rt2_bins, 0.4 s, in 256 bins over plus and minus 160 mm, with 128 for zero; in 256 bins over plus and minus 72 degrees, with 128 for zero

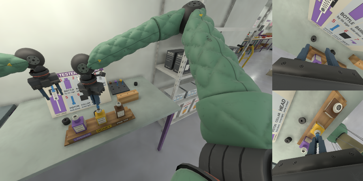R 567 -3 201, 0 0 -100, -64 -77 0, 8. L 720 206 212, 0 0 -100, 34 -94 0, 54. Base. Camera 142 -35 540, 73 -36 -58, -44 -90 1

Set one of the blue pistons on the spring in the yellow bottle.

0 127 128 127 128 128 128 242 128 127 128 128 128 128 130 128 128 128
